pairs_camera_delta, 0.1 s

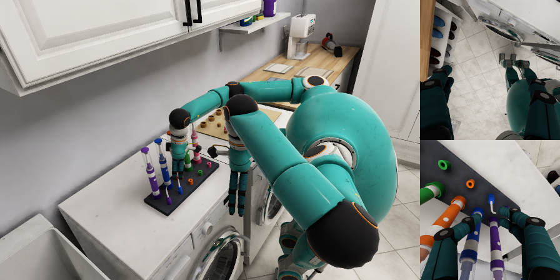R -125 125 991, -9 84 54, 7 54 -84, 30, tips 0 -24 146, 12 23 147, -12 23 147. L 84 131 685, 7 83 55, 26 -54 80, 126, tips 0 75 145, 12 -74 147, -12 -74 147. Base. Camera 772, -7 -83 -55

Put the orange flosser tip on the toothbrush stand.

R: position x=+9 y=-30 z=-8 rotation rx=-0.2 ry=+0.2 rz=-0.2 grip=+1 thumb thumb_x=+0 thumb_y=+0 thumb_z=+0 index index_x=+0 index_y=+0 index_z=+0 middle middle_x=+0 middle_y=+0 middle_z=+0 | L: position x=+0 y=+0 z=+0 | base forward=+0 left=+0 turn_left=+0.0
